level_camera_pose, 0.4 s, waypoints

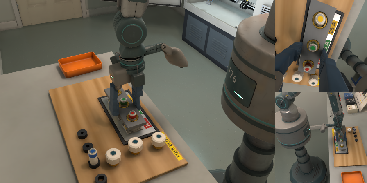R -8 508 611, 4 100 2, 91 -5 42, 55. Camera 566, 0 60 80, 100 0 0
R498627403504600502591495542055

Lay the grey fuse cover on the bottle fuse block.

R499627403504600502591495542066
